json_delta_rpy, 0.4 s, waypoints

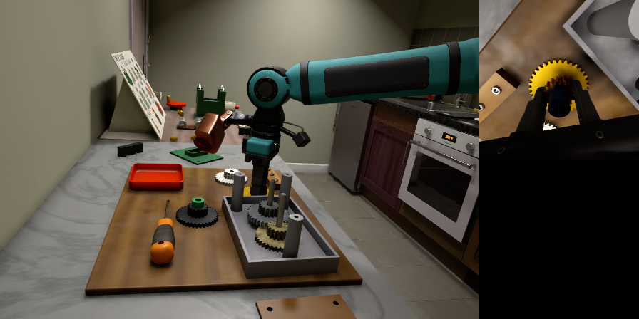R 729 -195 35, 0 0 -100, 30 95 0, 34. Camera 775 509 334, 0 -95 -32, -100 -4 9

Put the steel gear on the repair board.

{"arm": {"position": {"x": 0.1, "y": 1.0, "z": -0.3}, "grip": 0.43}}
